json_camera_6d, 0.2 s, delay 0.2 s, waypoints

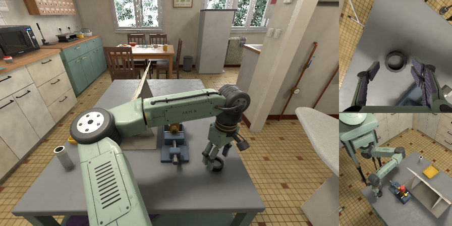R 174 165 555, 0 83 56, -85 29 -44, 78. Base. Camera 486, 0 -83 -55
{"arm": {"position": [0.174, 0.165, 0.555], "rotation": [0.531, 0.472, -0.704, -0.847, 0.294, -0.442], "gripper": 0.078}, "base": [0.000, 0.000, 0.000]}

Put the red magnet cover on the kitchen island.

{"arm": {"position": [0.134, 0.081, 0.536], "rotation": [0.385, 0.677, -0.627, -0.923, 0.284, -0.260], "gripper": 0.070}, "base": [0.001, 0.000, 0.000]}
